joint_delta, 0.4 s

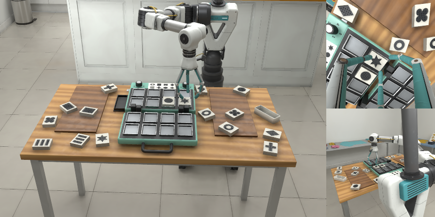R joints 117 34 -98 84 103 -91 45, 718 -178 100, 1 3 -100, 100 8 1, 60, tips 0 -36 200, 31 18 199, -31 18 200. Torso joints 201. Base. Camera 2240 -232 976, -85 -4 -53, -5 100 0

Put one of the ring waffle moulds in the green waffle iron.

R467421528401523526322518t500491500i507504500m492505500 B500500500
